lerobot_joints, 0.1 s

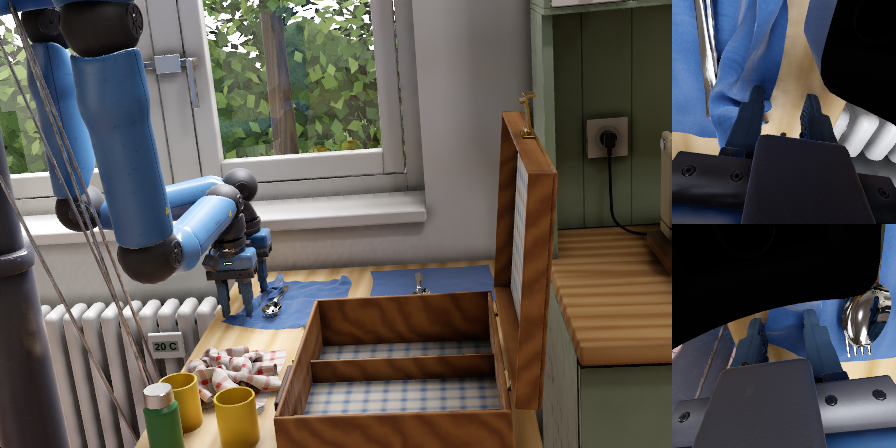R joints -49 -1 96 0 -95 -8, 308 50 20, 0 0 -100, 84 -54 0, 36. L joints -13 -8 104 0 -96 -110, 380 150 21, 0 0 -100, -84 54 0, 36. Torso joints 770. Base. Camera -185 -1514 659, 41 87 -28, 89 -45 -10
{"right_j1.pos": -49.4, "right_j2.pos": -1.1, "right_j3.pos": 96.4, "right_j4.pos": 0.0, "right_j5.pos": -95.2, "right_j6.pos": -7.9, "right_grip.pos": 38, "left_j1.pos": -12.5, "left_j2.pos": -7.9, "left_j3.pos": 103.6, "left_j4.pos": -0.1, "left_j5.pos": -95.7, "left_j6.pos": -110.2, "left_grip.pos": 38, "t1.pos": 770.3, "forward.pos": 0.0, "left.pos": 0.0, "turn_left.pos": 0.0}

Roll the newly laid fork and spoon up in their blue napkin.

{"right_j1.pos": -49.9, "right_j2.pos": -0.8, "right_j3.pos": 96.9, "right_j4.pos": 0.0, "right_j5.pos": -96.1, "right_j6.pos": -7.3, "right_grip.pos": 38, "left_j1.pos": -13.0, "left_j2.pos": -7.1, "left_j3.pos": 104.2, "left_j4.pos": -0.1, "left_j5.pos": -97.1, "left_j6.pos": -109.8, "left_grip.pos": 38, "t1.pos": 770.3, "forward.pos": 0.0, "left.pos": 0.0, "turn_left.pos": 0.0}
